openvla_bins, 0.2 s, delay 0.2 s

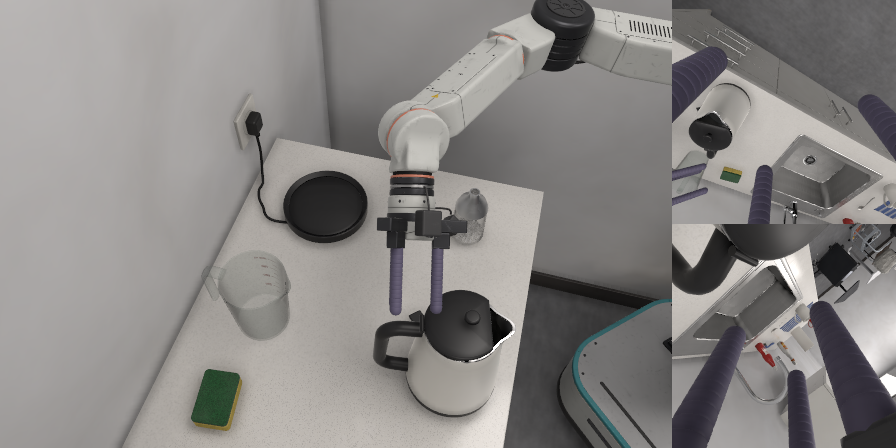R 105 116 884, -3 100 -1, 100 3 -8, 61. L 450 113 636, 5 58 81, 46 71 -54, 116. Camera 1063, -5 -58 -81

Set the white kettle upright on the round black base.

111 120 144 128 128 128 134 128 128 128 128 128 128 255
